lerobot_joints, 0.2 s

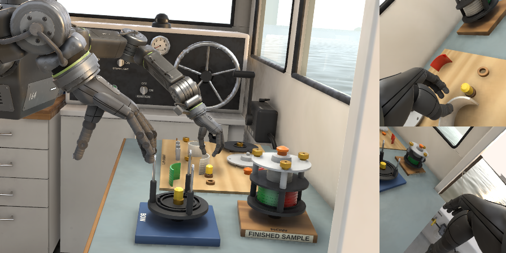R joints 130 99 -112 111 95 -72 -7, 423 -440 269, 0 1 -100, 94 34 0, 81, tips 13 -10 103, 18 89 104, 3 90 105, -11 90 102, -24 88 86. L joints 90 67 -113 110 49 -42 56, 523 288 75, 0 0 -100, -99 14 0, 18, tips 12 -24 105, 20 -55 106, 5 -54 105, -8 -34 55, -18 -33 50. Torso joints 775. Base. Camera 596 -1068 467, -10 97 -23, 99 12 7
{"right_j1.pos": 130.4, "right_j2.pos": 99.4, "right_j3.pos": -112.2, "right_j4.pos": 110.9, "right_j5.pos": 95.2, "right_j6.pos": -72.0, "right_j7.pos": -6.9, "right_grip.pos": 100, "right_thumb_x.pos": 12.5, "right_thumb_y.pos": -10.4, "right_thumb_z.pos": 103.3, "right_index_x.pos": 17.7, "right_index_y.pos": 89.0, "right_index_z.pos": 104.3, "right_middle_x.pos": 3.3, "right_middle_y.pos": 89.6, "right_middle_z.pos": 105.3, "right_ring_x.pos": -10.5, "right_ring_y.pos": 89.9, "right_ring_z.pos": 102.2, "right_little_x.pos": -23.7, "right_little_y.pos": 87.8, "right_little_z.pos": 85.8, "left_j1.pos": 90.1, "left_j2.pos": 67.0, "left_j3.pos": -113.3, "left_j4.pos": 109.9, "left_j5.pos": 49.4, "left_j6.pos": -41.7, "left_j7.pos": 55.7, "left_grip.pos": 22, "left_thumb_x.pos": 12.4, "left_thumb_y.pos": -24.1, "left_thumb_z.pos": 104.5, "left_index_x.pos": 20.0, "left_index_y.pos": -55.1, "left_index_z.pos": 105.6, "left_middle_x.pos": 5.3, "left_middle_y.pos": -54.3, "left_middle_z.pos": 105.2, "left_ring_x.pos": -8.0, "left_ring_y.pos": -33.8, "left_ring_z.pos": 55.1, "left_little_x.pos": -17.8, "left_little_y.pos": -32.8, "left_little_z.pos": 49.9, "t1.pos": 775.4, "forward.pos": 0.0, "left.pos": 0.0, "turn_left.pos": 0.0}

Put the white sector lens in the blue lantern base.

{"right_j1.pos": 130.4, "right_j2.pos": 99.4, "right_j3.pos": -112.1, "right_j4.pos": 110.9, "right_j5.pos": 95.2, "right_j6.pos": -72.1, "right_j7.pos": -6.9, "right_grip.pos": 100, "right_thumb_x.pos": 12.5, "right_thumb_y.pos": -10.3, "right_thumb_z.pos": 103.3, "right_index_x.pos": 17.8, "right_index_y.pos": 89.0, "right_index_z.pos": 104.3, "right_middle_x.pos": 3.3, "right_middle_y.pos": 89.6, "right_middle_z.pos": 105.3, "right_ring_x.pos": -10.6, "right_ring_y.pos": 89.9, "right_ring_z.pos": 102.2, "right_little_x.pos": -23.7, "right_little_y.pos": 87.8, "right_little_z.pos": 85.8, "left_j1.pos": 87.3, "left_j2.pos": 65.8, "left_j3.pos": -113.7, "left_j4.pos": 108.1, "left_j5.pos": 46.0, "left_j6.pos": -39.5, "left_j7.pos": 58.0, "left_grip.pos": 12, "left_thumb_x.pos": 12.4, "left_thumb_y.pos": -29.1, "left_thumb_z.pos": 104.5, "left_index_x.pos": 20.0, "left_index_y.pos": -49.1, "left_index_z.pos": 105.6, "left_middle_x.pos": 5.3, "left_middle_y.pos": -49.3, "left_middle_z.pos": 105.2, "left_ring_x.pos": -8.0, "left_ring_y.pos": -33.7, "left_ring_z.pos": 55.1, "left_little_x.pos": -17.4, "left_little_y.pos": -32.8, "left_little_z.pos": 49.2, "t1.pos": 775.4, "forward.pos": 0.1, "left.pos": 0.0, "turn_left.pos": 0.0}
